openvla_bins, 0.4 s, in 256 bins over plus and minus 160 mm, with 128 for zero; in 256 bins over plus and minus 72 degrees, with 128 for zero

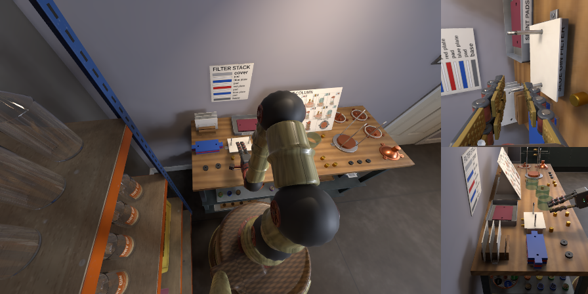R 116 0 955, -12 -59 80, 3 80 59, 28. Base. Camera 926, 0 -56 -83

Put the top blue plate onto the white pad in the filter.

91 115 131 100 127 127 108 128 128 128
